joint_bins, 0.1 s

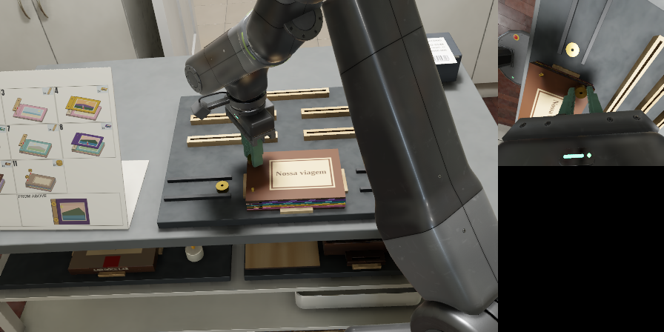R joints -37 42 86 0 52 101, 504 252 948, 1 0 -100, 89 45 0, 22. Torso joints 497. Base. Camera -198 222 1586, 72 4 -69, -2 -100 -8

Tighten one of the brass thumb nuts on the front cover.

128 128 128 128 128 128 84 128 128 128 128
